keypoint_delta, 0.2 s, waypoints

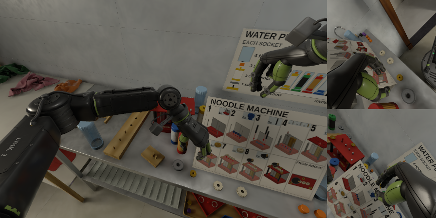R 264 225 313, 0 100 0, -15 0 99, 12, tips 15 33 124, 24 60 126, 7 61 125, -10 40 66, -22 39 59. L 99 448 256, 1 100 0, -87 1 49, 38, tips 15 -20 124, 24 -73 125, 6 -73 125, -9 -40 66, -21 -39 59. Base. Head 1 43. Camera 1402, 0 69 73, 100 0 0

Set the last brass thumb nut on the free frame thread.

R501500500500500496498500505t500500500i500500500m500499500r500500501l501499500 L500500500500500499501500500t500500500i500500500m500500500r500500499l500500499 B500500500
